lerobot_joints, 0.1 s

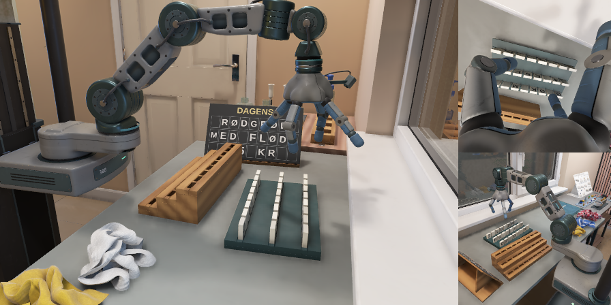R joints -1 -1 39 58 10 80 112, 720 3 203, 6 -3 -100, -49 -87 0, 93, tips 0 -56 157, 124 0 138, 0 56 157, -124 0 138. Torso joints 526. Base. Camera 718 -806 449, -21 92 -33, 97 23 1
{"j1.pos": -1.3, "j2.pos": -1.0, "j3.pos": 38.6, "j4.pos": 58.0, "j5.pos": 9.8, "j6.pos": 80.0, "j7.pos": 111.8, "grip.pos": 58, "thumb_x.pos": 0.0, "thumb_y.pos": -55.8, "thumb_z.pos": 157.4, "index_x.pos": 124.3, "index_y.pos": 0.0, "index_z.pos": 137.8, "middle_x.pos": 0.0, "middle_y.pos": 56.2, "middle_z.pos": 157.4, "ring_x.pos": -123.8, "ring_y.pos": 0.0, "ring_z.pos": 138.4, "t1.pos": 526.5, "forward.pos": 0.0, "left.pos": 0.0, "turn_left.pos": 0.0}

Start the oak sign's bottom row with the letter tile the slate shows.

{"j1.pos": -0.5, "j2.pos": -1.2, "j3.pos": 38.3, "j4.pos": 59.4, "j5.pos": 8.4, "j6.pos": 79.2, "j7.pos": 107.6, "grip.pos": 44, "thumb_x.pos": 0.0, "thumb_y.pos": -43.8, "thumb_z.pos": 157.5, "index_x.pos": 123.8, "index_y.pos": 0.0, "index_z.pos": 137.3, "middle_x.pos": 0.0, "middle_y.pos": 45.0, "middle_z.pos": 157.4, "ring_x.pos": -123.5, "ring_y.pos": 0.0, "ring_z.pos": 138.9, "t1.pos": 526.4, "forward.pos": 0.0, "left.pos": 0.0, "turn_left.pos": 0.0}
